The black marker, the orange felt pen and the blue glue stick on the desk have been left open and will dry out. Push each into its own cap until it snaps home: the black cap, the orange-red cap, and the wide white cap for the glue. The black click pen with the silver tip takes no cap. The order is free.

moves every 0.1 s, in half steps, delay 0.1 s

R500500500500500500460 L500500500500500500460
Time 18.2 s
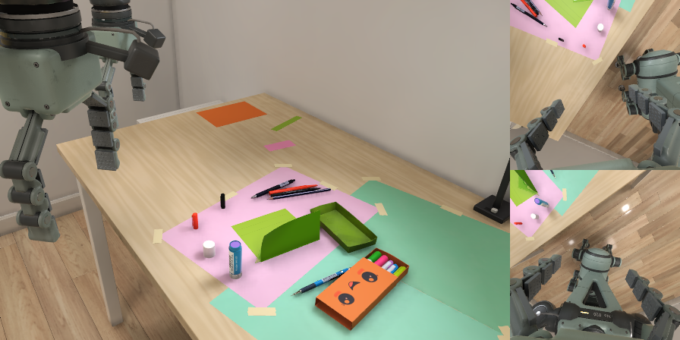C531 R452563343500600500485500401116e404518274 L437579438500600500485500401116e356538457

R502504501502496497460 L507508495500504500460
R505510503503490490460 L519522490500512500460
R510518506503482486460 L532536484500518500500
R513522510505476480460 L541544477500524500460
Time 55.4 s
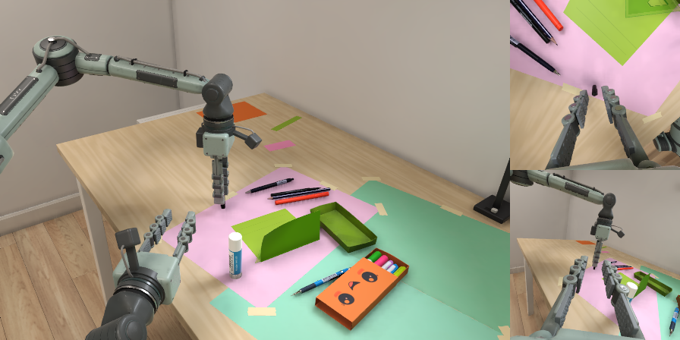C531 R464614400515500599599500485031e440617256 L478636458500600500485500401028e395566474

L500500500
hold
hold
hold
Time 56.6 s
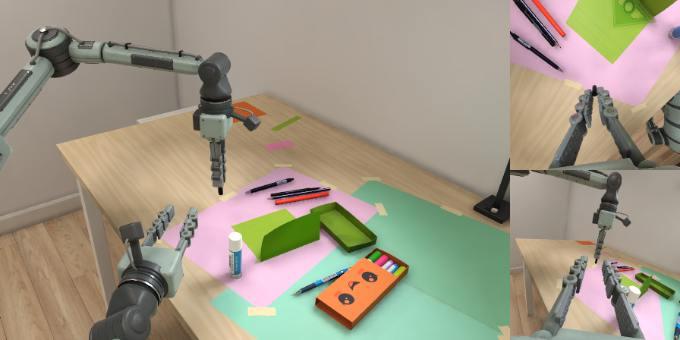C531 R464614405515500599599500485031e442618261 L476620452501600500485500401010e393558471

R504500534 L473446422
R504500534 L472452420
R506500533 L472454420499500502500
R504500530 L476462424
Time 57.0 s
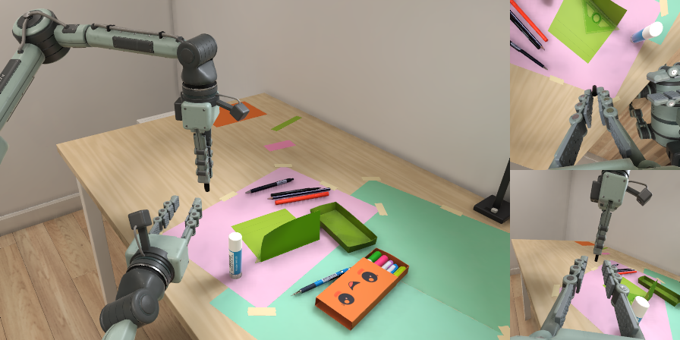C531 R465614413515500599599500485031e444619268 L470609435500600501485501401010e391550467

R504500525 L481472432
R502500520 L487486437
R503500515 L490496446
L494500467
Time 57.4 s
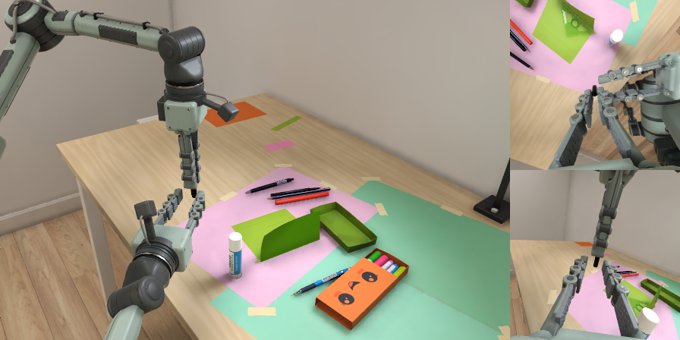C531 R466614417515500599599500485031e444619273 L467605421500600501485501401010e393544463

R501500503
hold
hold
R500500500500500500470
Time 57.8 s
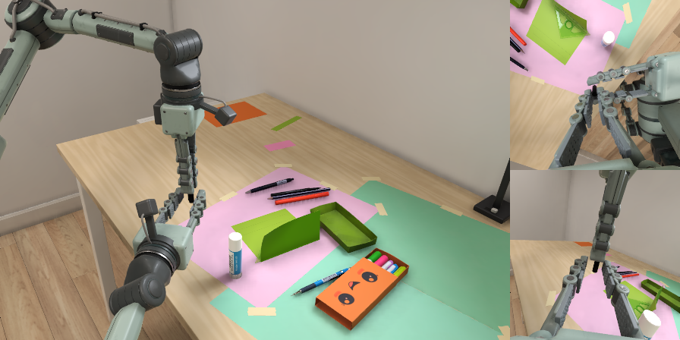C531 R466614418515500599599500485031e444619273 L466605420500600500485500401010e393544463

hold
hold
hold
hold
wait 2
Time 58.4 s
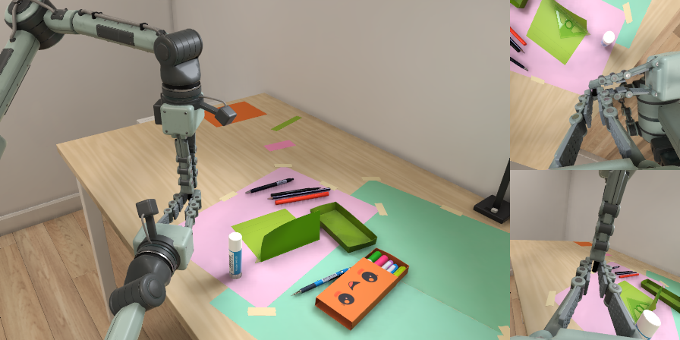C531 R466614418516500599599500484010e444619273 L466605420500600500485500401010e393544463

hold
L502500501500500500510
hold
hold
hold
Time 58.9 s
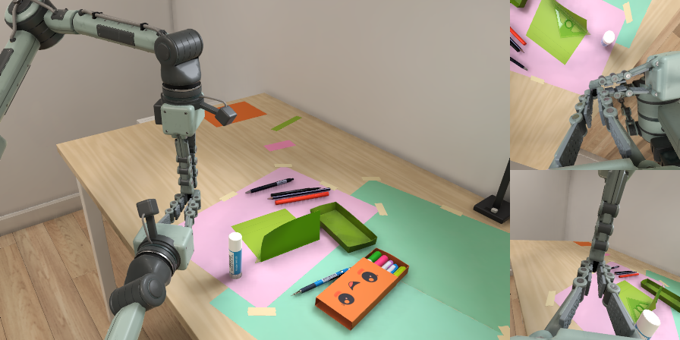C531 R466614418515500599599500485009e444619273 L467605420500600500485500401014e393544463

hold
hold
L502496501
L509472512e498488492
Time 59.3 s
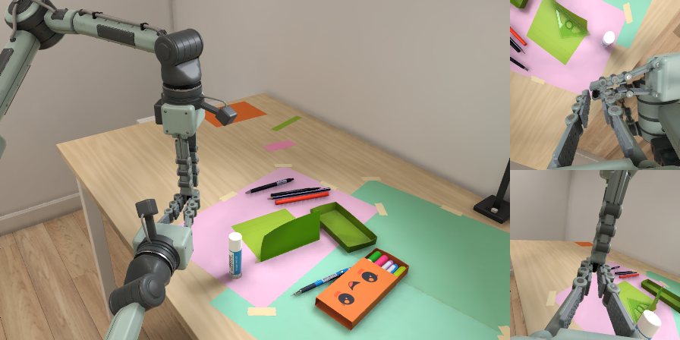C531 R466614418515500599599500485009e444619273 L467605420500600500485500401020e393543463

L522454526500500500480e500484488
L540474551501498498500e512498495
L559508570499494497500e526512503
L568532578497486498500
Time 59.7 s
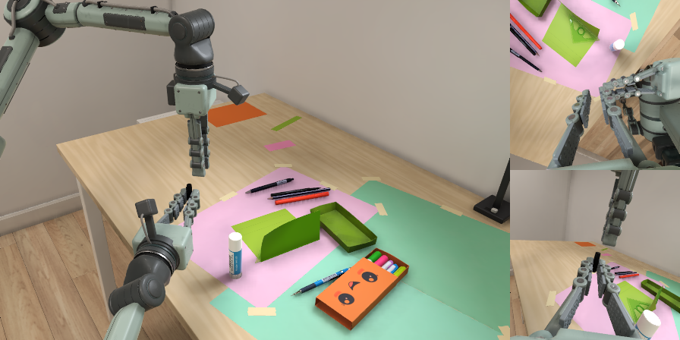C531 R466614418515500599599500485009e444619273 L475600431501600499487500401009e396543462

L570542575498480496500
L570548572499478495500
L570548572499478495500
L570548572499478493500
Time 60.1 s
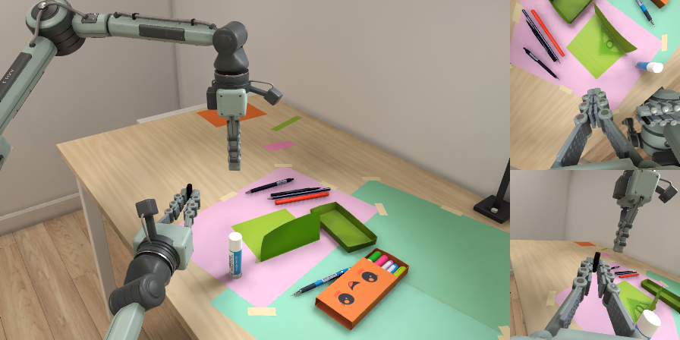C531 R466614418515501599599500485009e444619273 L490609447503600497503497400000e405547462

L571548570498478492500
L571546570498478492500
L571548570499478495500
L572552564499480495500
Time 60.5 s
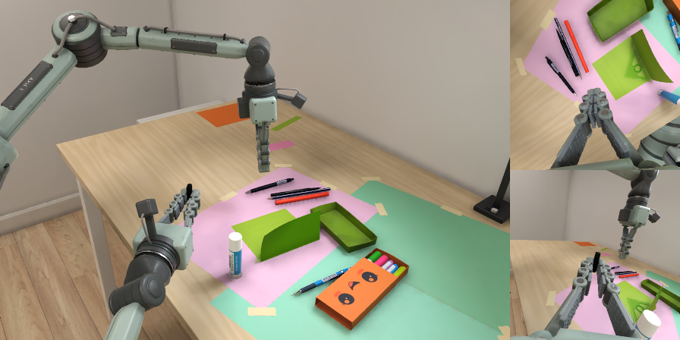C531 R466614418515501599599500485009e444619273 L506620462507600496519494402000e417553460

L570556558499482495500
L561558542
L550554522502496497500
L532534509
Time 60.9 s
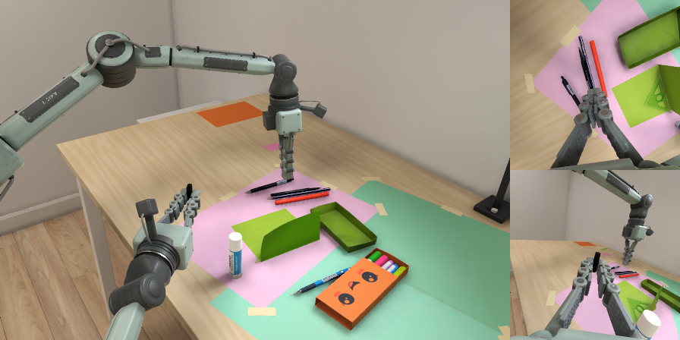C531 R466614418515501599599500485009e444619273 L519632471509599495527493404000e431561454

L514514503
hold
hold
hold
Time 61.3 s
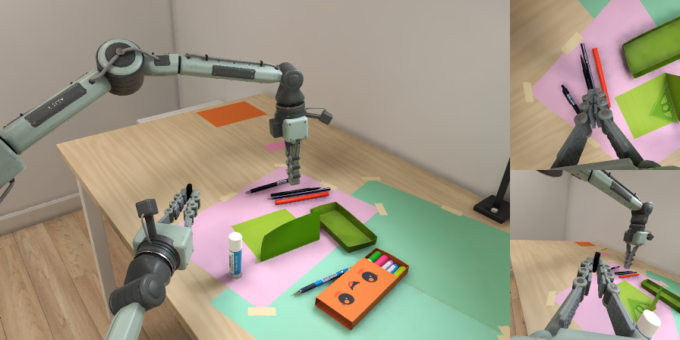C531 R466614418515500599599500485009e444619273 L520633472510599496527493404000e432563453

hold
L516510504498498499500
L529520510498496499500
L526528508500496500500
L514526503
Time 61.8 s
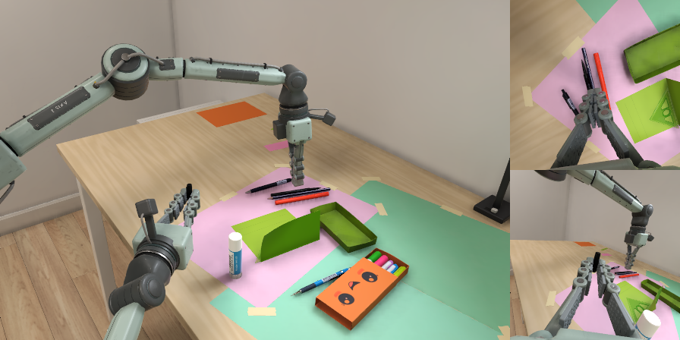C531 R466614418515500599599500485009e444619273 L524636473510599495528493404000e438567451

L506520501
L501516503
L499508511504500500500
L495504518508500502500
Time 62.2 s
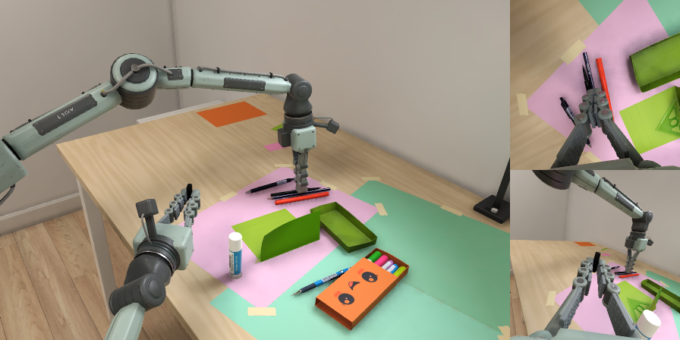C531 R466614418515500599599500485009e444619273 L525640474510599496529493405000e439569450

L494504522510500503500
L492506526508500502500
L494504522
L494504519502500501500
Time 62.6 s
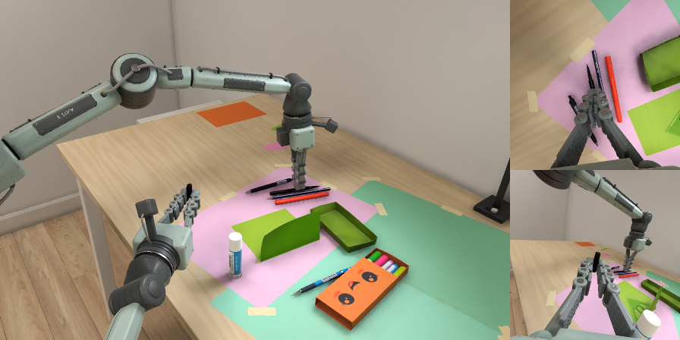C531 R466614418515500599599500485009e444619273 L524640478509600502529499404000e439569450

L497504514
L497502510
L497500505
L499496502
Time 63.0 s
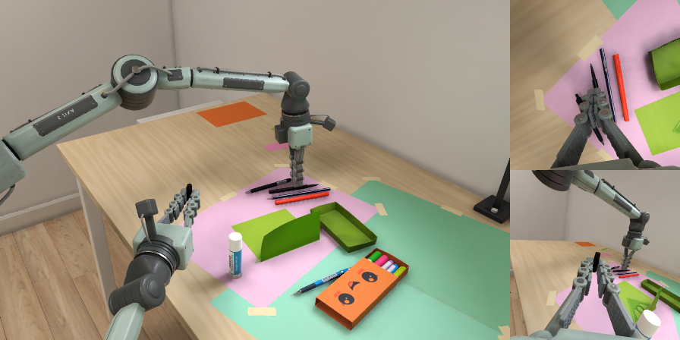C531 R466614418515500599599500485009e444619273 L523640481509600502529500404000e438569450

L502492492
L505490487500500500516
L503494490
hold
